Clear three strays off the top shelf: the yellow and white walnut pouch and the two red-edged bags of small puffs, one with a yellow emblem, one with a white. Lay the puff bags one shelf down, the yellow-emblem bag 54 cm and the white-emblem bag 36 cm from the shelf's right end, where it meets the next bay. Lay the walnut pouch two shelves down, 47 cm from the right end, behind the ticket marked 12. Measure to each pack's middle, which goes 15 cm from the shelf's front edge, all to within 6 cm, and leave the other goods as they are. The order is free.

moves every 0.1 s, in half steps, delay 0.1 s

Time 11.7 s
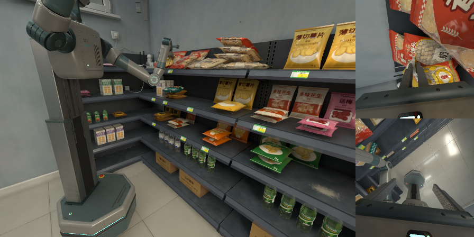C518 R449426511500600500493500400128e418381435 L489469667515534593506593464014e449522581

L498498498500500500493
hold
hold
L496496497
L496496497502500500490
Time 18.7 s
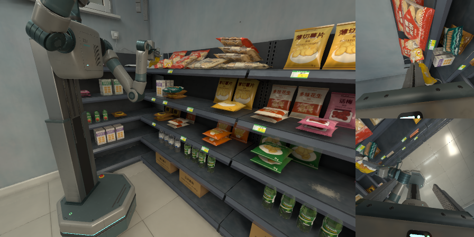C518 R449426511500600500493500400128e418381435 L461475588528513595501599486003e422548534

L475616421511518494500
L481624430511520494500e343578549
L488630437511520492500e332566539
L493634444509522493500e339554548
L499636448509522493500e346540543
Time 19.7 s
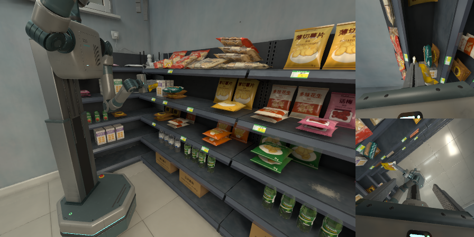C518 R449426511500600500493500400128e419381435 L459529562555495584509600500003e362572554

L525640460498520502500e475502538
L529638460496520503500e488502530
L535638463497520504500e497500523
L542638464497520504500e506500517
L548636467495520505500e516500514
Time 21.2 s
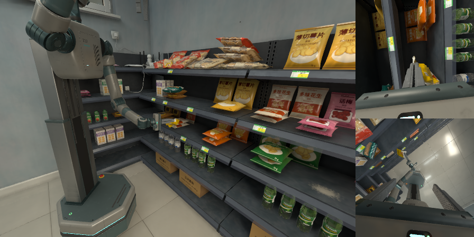C518 R449426511500600500493500400128e418381435 L500604553586510550495599489003e380570570

L625538560493526511500
L624532564496526513500
L624530566496524513500
L620532569496522513500
L614542568496520515500
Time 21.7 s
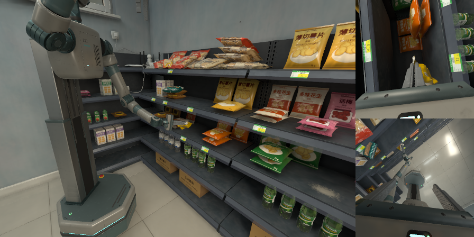C518 R449426511500600500493500400128e418381435 L523612564592517536487598487003e394566579

L601556563494518517500
L571568545494512519500
L540576529494508519500
L513572510496504517500
L500560500498502512500
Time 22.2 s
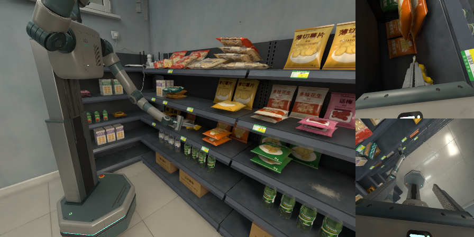C518 R449426511500600500493500400128e418381435 L541624575593528524475596486003e411558581

L496538497499500508500
L496518499
hold
hold
hold
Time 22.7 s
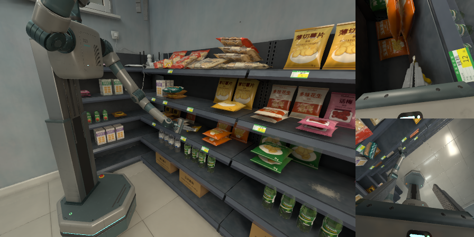C518 R449426511500600500493500400128e418381435 L542632575591534523469594485003e416555576

hold
hold
hold
L496496501
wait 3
L498496500
hold
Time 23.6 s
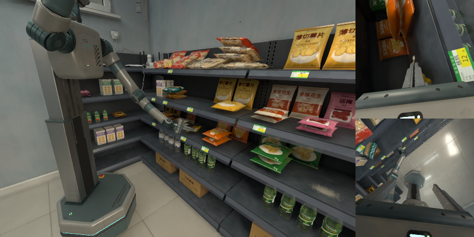C518 R449426511500600500493500400128e418381435 L542632576591534524469594485003e416556576

hold
L498496498500500500531
hold
hold
hold
hold
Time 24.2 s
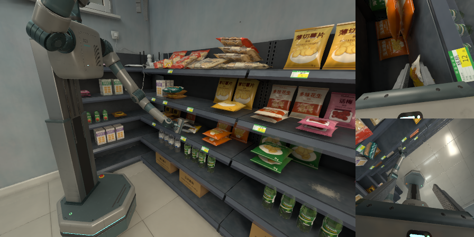C518 R449426511500600500493500400128e418381435 L542632576591534524469594485034e416555576

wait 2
L481492496
L465486493500498498500
L440478486498494498500
L421468480495488495500e414536536
L400454475491482493500e399540530
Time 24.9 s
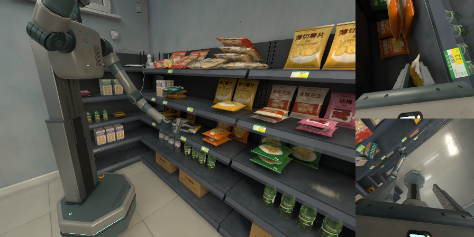C518 R449426511500600500493500400128e418381435 L536631574591534525470594483034e410558579

L385440473489474489500
L381426471484466486500
L386418475482460484519
L394412478480458483500
L403408481480456483520
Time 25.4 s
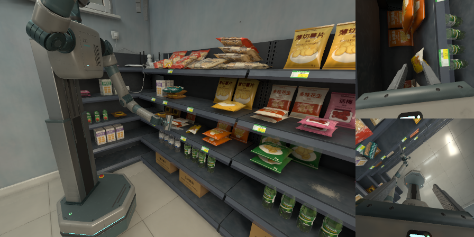C518 R449426511500600500493500400128e418381435 L512617568586530541483593467053e385568581

L409404484481456480500
L414402487481456480518
L418394491481456478500
L421386494479456479500
L425378500479456479500e473506437
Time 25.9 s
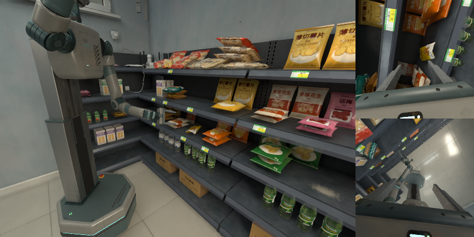C518 R449426511500600500493500400128e419381435 L495597566574528561506588453089e373571569

L430370505481458476500
L439364512481462476500
L446360517483466476500
L453356526483470476500
L458358536485472476500e516498470
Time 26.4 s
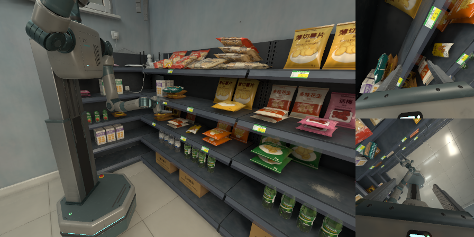C518 R449426511500600500493500400128e419381435 L484573567563527573529579446089e369572560

L463358541486476474500e527496476
L468358549486476474500e536496481
L471360554488478473500e544494482
L473362558488478473500e554490485
L476366562488478473500e563488488
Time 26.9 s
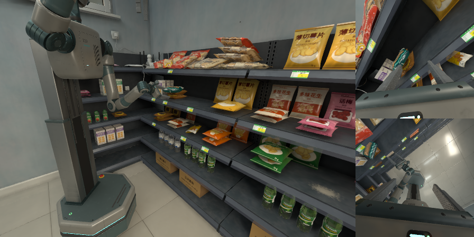C518 R449426511500600500493500400128e419381435 L477543578554525580553565445089e376571555

L476366566488478473500e571484489
L479368571490478473500e582482491
L480370575490478473500e592476494
L482374579490478471500e600468491
L485376581488476471500e600462466
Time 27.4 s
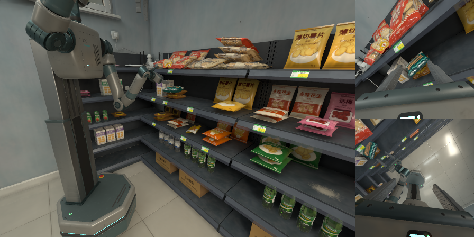C518 R449426511500600500493500400128e419381435 L474519590547522585569551449089e388568553

L485378585488474473500e608454465
L488382588488474473500
L490386594488472473500
L495392600486472474500
L500398607485470476500e635412512
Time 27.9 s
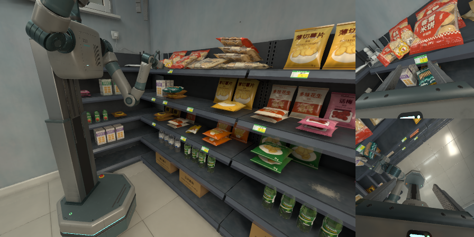C518 R449426511500600500493500400128e418381435 L472495608535522591585532459089e411559549

L505404610483468478500e632402505
L507412614481468480500
L511422616481468480500
L514432621482468482500
L517446625482470484500e584406572
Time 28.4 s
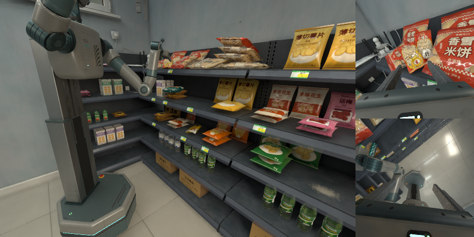C518 R449426511500600500493500400128e418381435 L474476634517531593597513478089e441535555

L516462617485478490500e560426575
L511478601489484493500
L507488566
L503494534
hold
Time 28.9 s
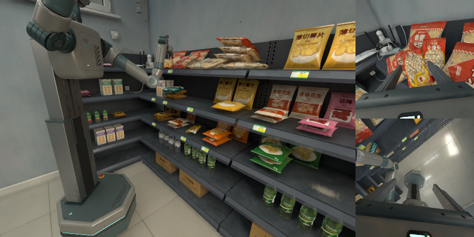C518 R449426511500600500493500400128e418381435 L477472652508538592599507489089e449524567

hold
hold
hold
hold
hold
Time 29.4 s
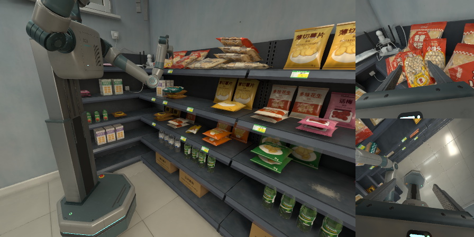C518 R449426511500600500493500400128e418381435 L477472653508538592599507489089e449524567

hold
L496498497
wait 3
L494510515499502494500
L493524535499502492500
L493538553499502492500
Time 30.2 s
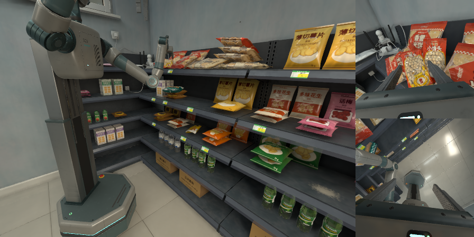C518 R449426511500600500493500400128e418381435 L477474655509538592599505488089e448526568

L494544563499502494500
L498544561
L501538552499500496500
L502532542
L500524532
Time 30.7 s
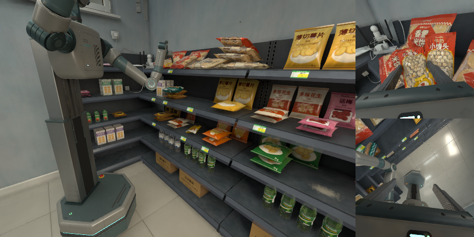C518 R449426511500600500493500400128e418381435 L477482666511538592599501488089e444531573

L499516522
hold
L499502504
L498500500500500500490
L498500500500500500490
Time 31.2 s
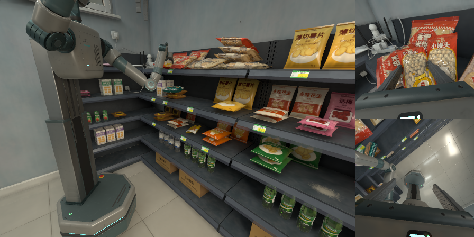C518 R449426511500600500493500400128e418381435 L477484669511538592599501488079e443532575

L498500500500500500490
L498500500500502500490
L498498500500502500490
L498498498500500500490
L498498498500500500490
